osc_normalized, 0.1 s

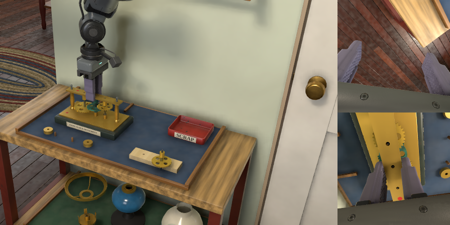R 390 -357 114, 0 0 -100, -100 8 0, 26. L 393 -11 218, -2 -16 -99, -79 -60 11, 94. Base. Camera -637 -917 723, 83 26 -50, 33 -94 6

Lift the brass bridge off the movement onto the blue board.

[0.002, -0.001, 0.041, 0.000, 0.000, 0.000, 1.00, 0.000, 0.000, 0.000, 0.000, 0.000, 0.000, -1.00, 0.000, 0.000, 0.000]
